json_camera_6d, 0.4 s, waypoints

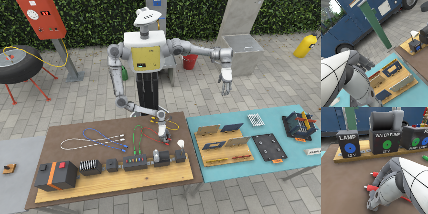R 71 278 1444, 50 68 53, -39 73 -57, 3, tips 17 36 122, 19 63 123, 7 47 80, -11 43 71. L 434 -141 1214, -1 61 79, -13 -79 61, 104, tips 9 10 133, 25 -112 135, 6 -113 135, -11 -113 131. Base. Camera 2114, 1 -61 -79
{"right": {"position": [0.071, 0.278, 1.444], "rotation": [0.775, -0.079, -0.627, -0.386, 0.727, -0.569], "gripper": 0.003, "thumb": [0.017, 0.036, 0.122], "index": [0.019, 0.063, 0.123], "middle": [0.007, 0.047, 0.080], "ring": [-0.011, 0.043, 0.071]}, "left": {"position": [0.434, -0.141, 1.214], "rotation": [-0.992, 0.095, -0.084, -0.127, -0.785, 0.606], "gripper": 0.104, "thumb": [0.009, 0.010, 0.133], "index": [0.025, -0.112, 0.135], "middle": [0.006, -0.113, 0.135], "ring": [-0.011, -0.113, 0.131]}, "base": [0.000, 0.000, 0.000]}

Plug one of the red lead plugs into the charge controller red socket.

{"right": {"position": [0.070, 0.278, 1.442], "rotation": [0.776, -0.075, -0.626, -0.388, 0.726, -0.568], "gripper": 0.000, "thumb": [0.019, 0.059, 0.112], "index": [0.023, 0.042, 0.110], "middle": [0.007, 0.047, 0.077], "ring": [-0.011, 0.043, 0.068]}, "left": {"position": [0.435, -0.140, 1.214], "rotation": [-0.992, 0.095, -0.084, -0.127, -0.786, 0.605], "gripper": 0.104, "thumb": [0.009, 0.010, 0.133], "index": [0.025, -0.112, 0.135], "middle": [0.006, -0.113, 0.135], "ring": [-0.011, -0.113, 0.131]}, "base": [0.000, 0.000, 0.000]}
